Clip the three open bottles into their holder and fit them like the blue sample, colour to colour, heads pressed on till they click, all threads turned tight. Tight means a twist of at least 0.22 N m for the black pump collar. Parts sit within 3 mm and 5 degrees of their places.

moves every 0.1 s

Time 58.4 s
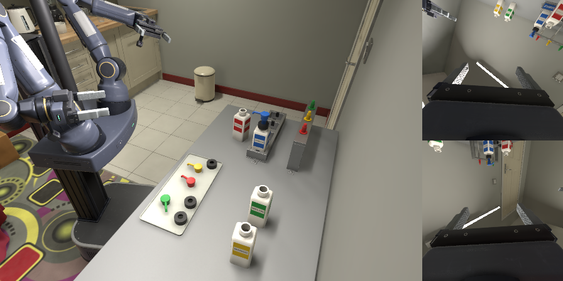C538 R426590409592507540460505591110e343540441 L442580528547507412580538546110e344548561

R500501500 L500501500
B503502496
B512508487
B523517475
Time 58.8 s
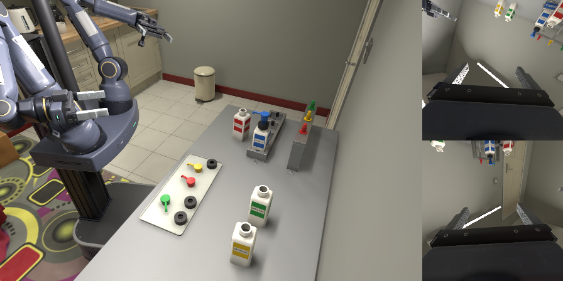C538 R426590409593506537462505593110e344540442 L446579527545507411582537544110e348548562

B534524463
B542529454
B548533447
B550534445
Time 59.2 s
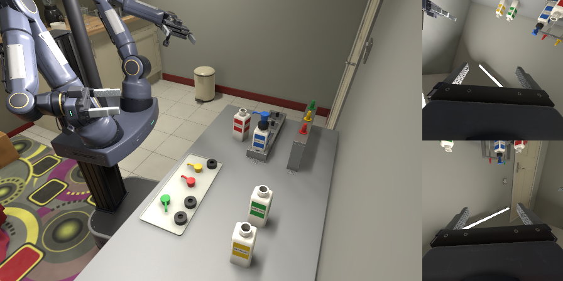C538 R436590411597507524476505597110e357540454 L472580525531507405587538532110e377548573

B550533446
B546530450
B540527456
B530521466
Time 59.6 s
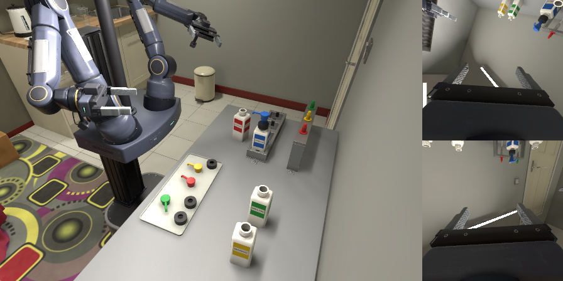C538 R445590411599507510490505599110e374540466 L498580519517507402590538519110e411548580

B519514478
hold
hold
hold
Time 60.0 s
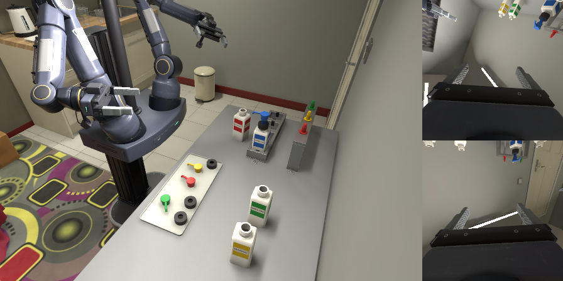C538 R445590411600507507493505600110e378540468 L501580517515507401591538516110e420548581

hold
hold
hold
hold
hold
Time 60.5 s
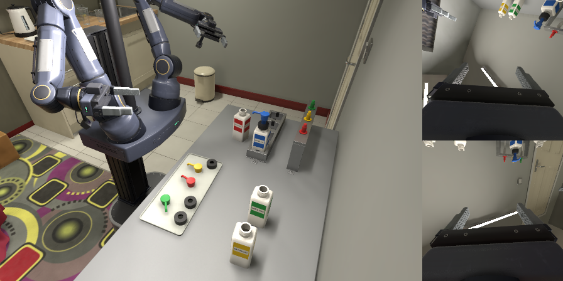C538 R446590411600507507493505600110e378540468 L501580517515507401591538516110e420548581

R508506498496496504500
R517512496492492510470
R526518492486488515500
R533523490481484518500
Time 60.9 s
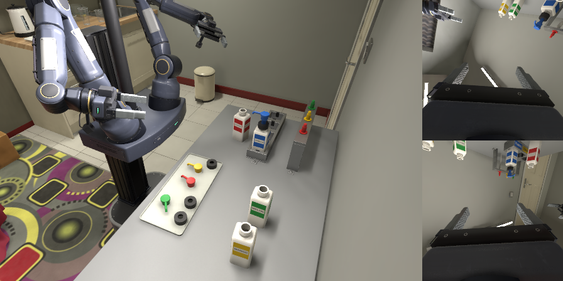C538 R454596409595525519476518595110e378539462 L501580517515507401591538517110e420548581

R536525489478481519500
R537525488476479518500
R536525488474478516500
R536525487473478515500
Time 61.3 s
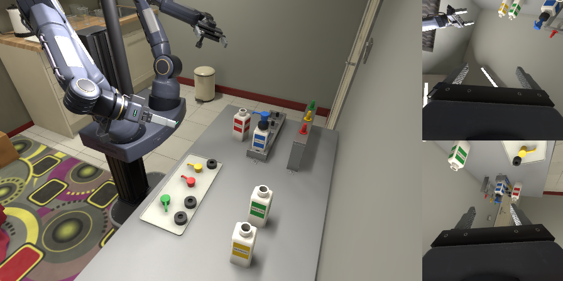C538 R470607404576557531441539571080e383538443 L501580517515507401591538517110e420548581

R536524486472478513500
R535522485473477511500
R535522485472476509500
R536522484471476508500
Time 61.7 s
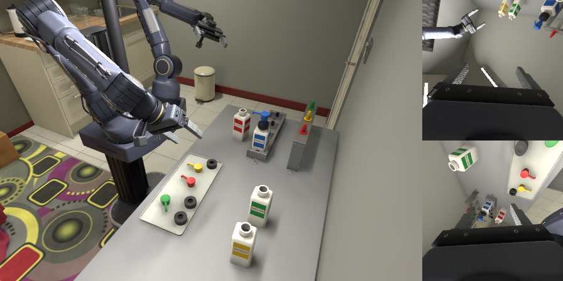C538 R486616398555580526417548527080e392540426 L501580517515507401591538517110e420548581

R536521484471476506500
R535519484472477504500
R535519484471476503500
R535519484472476502500
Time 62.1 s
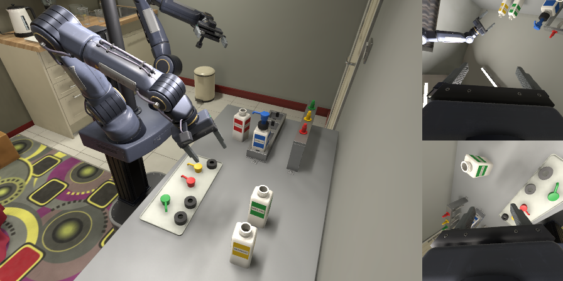C538 R502624391543590507414544475080e406545414 L501580517515507401591538517110e420548581

R537519483471475501500
R537518483471475499500
R537518483471476498500
R537519483471476497500
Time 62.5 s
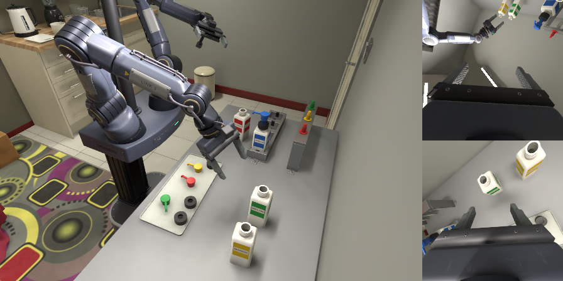C538 R519632384546588486432524431080e420550410 L501580517515507401591538517110e420548581

R536518484473477495500
R534519485475478494500
R525518490481484495500
R516515494487490496500
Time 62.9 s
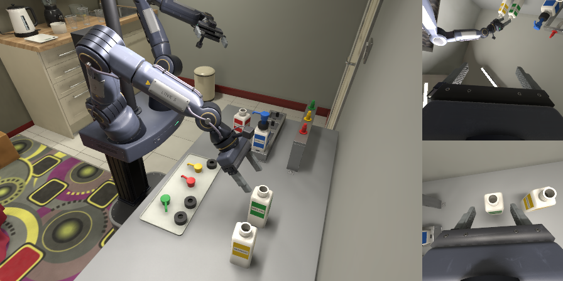C538 R533639379558577474456503410080e432554408 L501580517515507401591538517110e420548581

R506509496493495498500
hold
hold
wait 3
R498501500
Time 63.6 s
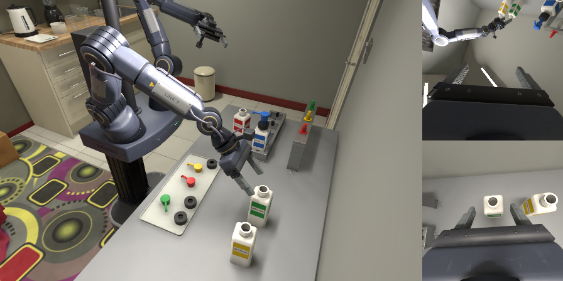C538 R533641378560575472458500409080e434555409 L501580517515507401591538517110e420548581

hold
hold
hold
R502508499
R507516496
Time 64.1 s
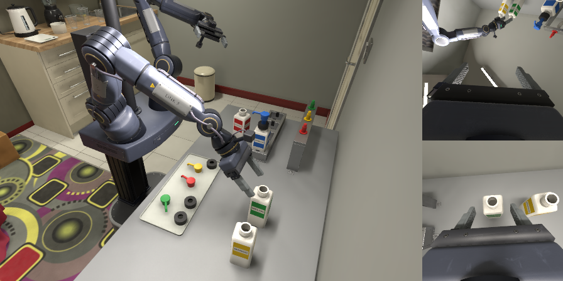C538 R534643377560575472458500409080e435555409 L501580517515507401591538517110e420548581

R512525494
R514530493
R513530494
R511524495500500499485
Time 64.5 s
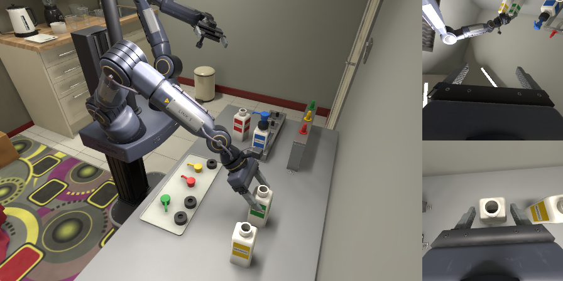C538 R540655374559576472458500409080e444562407 L501580517515507401591538517110e420548581

R507516496
R504510498500500500500
R501505499
hold
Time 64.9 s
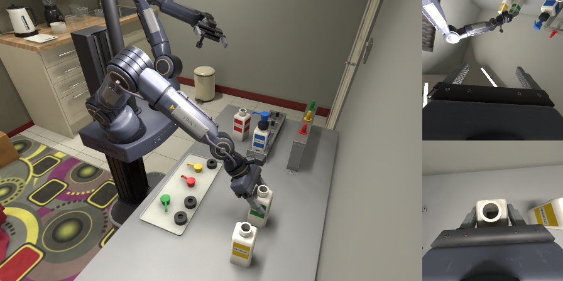C538 R542658373560575472458500409065e448566406 L501580517515507401591538517110e420548581

hold
R499500500500500500460
R499500500500500500460
R499500500500500500490
R499500501500500500490
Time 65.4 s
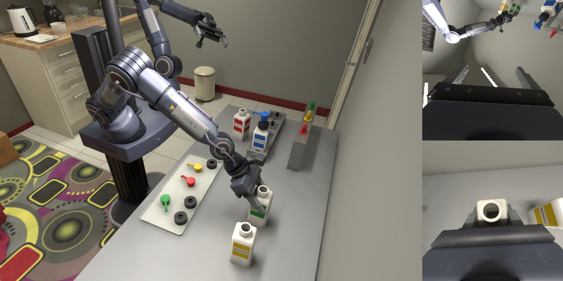C538 R542658373559576473458500409058e448566406 L501580517515507401591538517110e420548581

R499499501500500500490
R500491501
R501482504e490494498
R506476516e493489506
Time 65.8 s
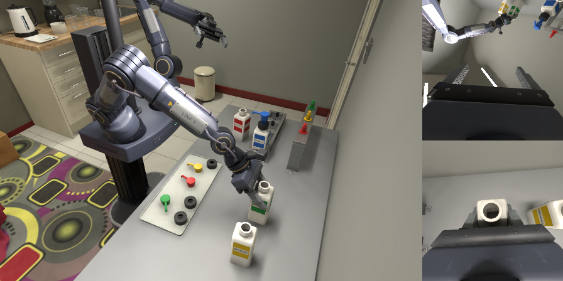C538 R543653375559576473458500409058e446565406 L501580517515507401591538517110e420548581

R511474529e500486516
R517477540e507486525
R518485544500501500500e512490527
R520489548
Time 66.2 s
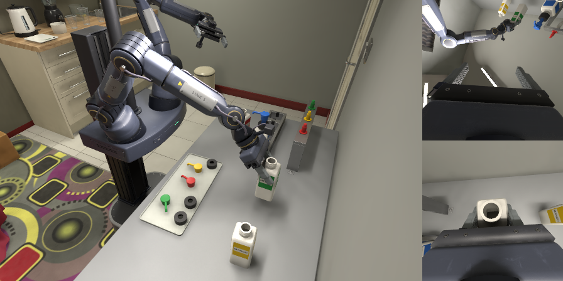C538 R550644392559576472458500409058e448559415 L501580517515507401591538517110e420548581

R520492547
R521493548
R520493548
R520494548
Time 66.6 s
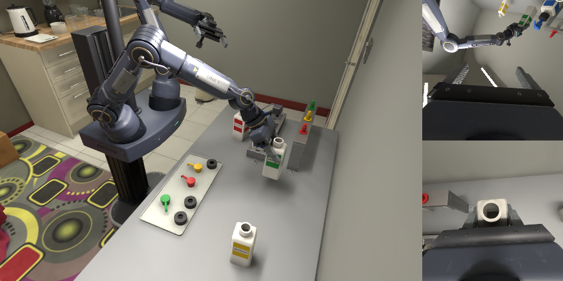C538 R559641413559576472457500410058e455558427 L501580517515507401591538517110e420548581

R520494547
R520494549
R519493547
R520493547500500499500e515509523
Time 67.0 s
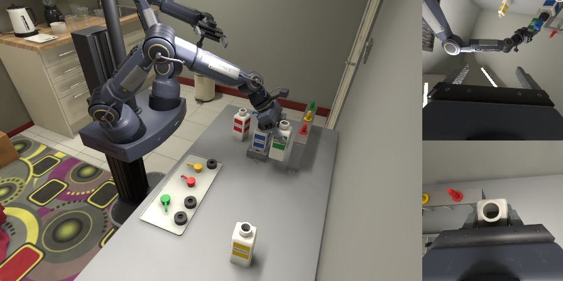C538 R568638434559576472457500410058e462560439 L501580517515507401591538517110e420548581

R520493547
R519493546
R519493547
R520494547
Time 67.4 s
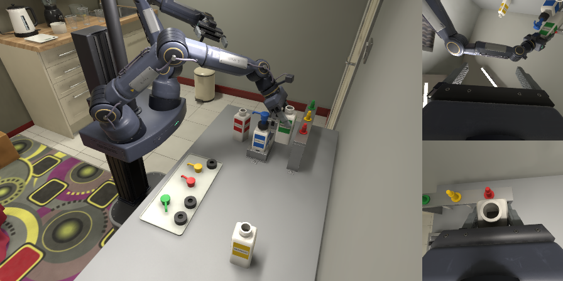C538 R577635454559575472457500410058e469566450 L501580517515507401591538517110e420548581

R520494548
R517495549
R513497550
R505501549500501499500
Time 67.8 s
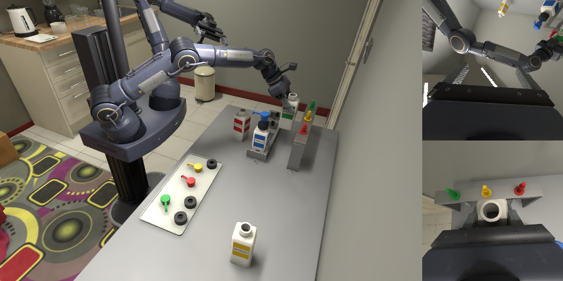C538 R584634476559576472457500410058e476577464 L501580517515507401591538517110e420548581

R497507548
R486512542
R478516534
R478514522
